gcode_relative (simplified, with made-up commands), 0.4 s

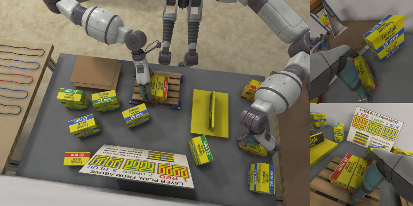R 593 -181 87, 3 27 -96, 100 -7 1, 119, tips 21 -14 151, 30 132 152, 6 124 155. L 866 351 42, 0 -1 -100, -33 -94 1, 119, tips 21 22 147, 30 -138 148, 6 -139 149. Camera 1075 -135 1037, -38 -2 -93, -6 100 1

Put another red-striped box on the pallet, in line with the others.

T1 G91 G1 X0.4 Y0.2 Z-1.6 A0.0 B0.0 C0.0 S112.8
T1 M100 (thumb) -1.1 -25.4 -5.0
T1 M100 (index) 1.0 20.9 -5.9
T1 M100 (middle) -0.1 10.6 -0.7
T2 G91 G1 X0.4 Y0.0 Z-4.1 A0.0 B0.0 C0.0 S118.3
T2 M100 (thumb) -0.1 -12.5 6.0
T2 M100 (index) -0.1 7.3 4.0
T2 M100 (middle) 0.0 13.0 4.7
